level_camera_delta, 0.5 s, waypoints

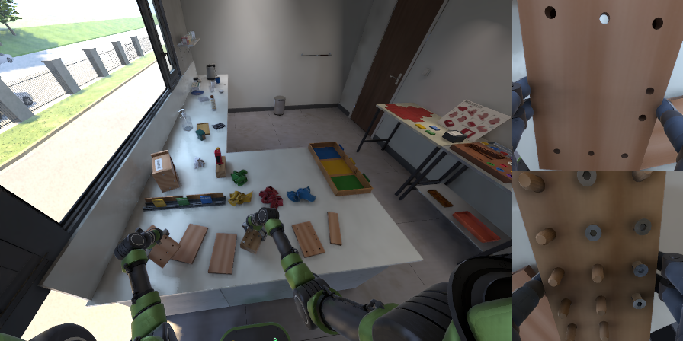R -8 901 443, 0 100 -1, 92 -1 -40, 83, tips 0 -49 145, 12 51 147, -12 51 147. L -491 853 362, -27 95 15, 47 -1 88, 113, tips 0 64 146, 12 -66 147, -12 -66 147. Base. Head -6 43. Camera 1796, 0 69 73, 100 0 0

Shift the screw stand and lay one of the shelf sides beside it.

R495513574501565500485t500542490i500465496m500465496 L637465493498569525485t500456499i500538502m500538502 B500500500
